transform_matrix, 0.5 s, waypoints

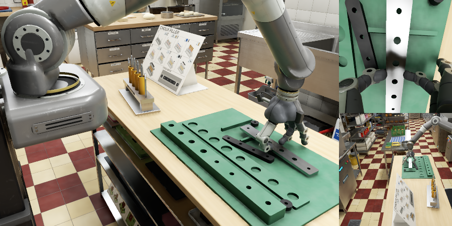R 682 -136 871, 3 6 -100, 100 -1 3, 35, tips 0 -31 159, 30 105 171, 0 28 161, -30 106 171. Base. Camera -19 -650 1375, 46 78 -44, 86 -51 0
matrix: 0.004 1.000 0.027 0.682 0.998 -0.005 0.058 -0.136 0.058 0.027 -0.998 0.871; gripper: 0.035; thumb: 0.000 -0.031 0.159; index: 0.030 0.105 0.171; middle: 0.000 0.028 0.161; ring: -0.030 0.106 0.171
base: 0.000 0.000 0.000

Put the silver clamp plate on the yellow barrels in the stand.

matrix: 0.004 1.000 0.028 0.682 0.998 -0.006 0.058 -0.136 0.058 0.027 -0.998 0.887; gripper: 0.020; thumb: 0.000 -0.018 0.153; index: 0.030 0.100 0.174; middle: 0.000 0.008 0.151; ring: -0.030 0.100 0.174
